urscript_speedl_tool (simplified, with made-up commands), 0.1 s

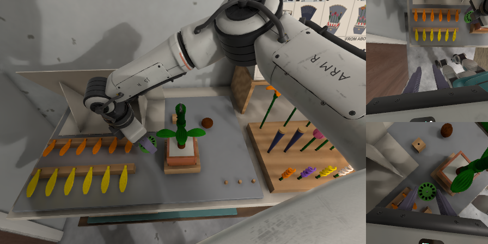R -122 488 324, 19 97 18, 66 1 -75, 58. L -376 229 58, 0 100 0, 98 0 20, 38. Base. Head -22 49. Camera 1332, 0 76 65, 100 0 0

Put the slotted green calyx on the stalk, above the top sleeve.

right: speedl(in_tool([0.003, 0.031, -0.246, 0.02, -0.03, -0.10]), a=5)
right: rq_move(160)
left: speedl(in_tool([0.000, 0.000, 0.000, 0.00, 0.00, 0.00]), a=5)
left: rq_move(180)
set_base([0.000, 0.000, 0.00])
set_head([0.00, 0.00])
